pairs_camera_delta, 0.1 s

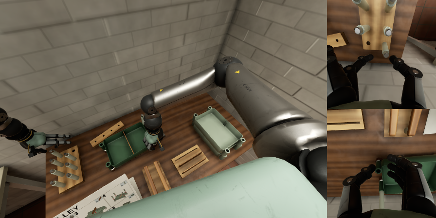R -46 188 700, -1 61 79, -86 40 -32, 27, tips 0 -23 145, 23 22 147, 0 22 147, -23 21 146. L -622 216 691, 0 61 79, -88 38 -29, 38, tips 0 28 145, 23 -102 129, 0 -27 146, -23 -100 131. Base. Camera 831, 0 -62 -79

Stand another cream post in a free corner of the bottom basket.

R: position x=+0 y=+0 z=+0 grip=-1 thumb thumb_x=+0 thumb_y=+0 thumb_z=+0 index index_x=+0 index_y=-1 index_z=+0 middle middle_x=+0 middle_y=-1 middle_z=+0 ring ring_x=+0 ring_y=+1 ring_z=+0 | L: position x=-14 y=+5 z=+1 rotation rx=+0.0 ry=-0.9 rz=-0.5 grip=+1 thumb thumb_x=+0 thumb_y=+0 thumb_z=+0 index index_x=+0 index_y=+0 index_z=+1 middle middle_x=+0 middle_y=-1 middle_z=+0 ring ring_x=+0 ring_y=-3 ring_z=-3 | base forward=+0 left=+0 turn_left=+0.0
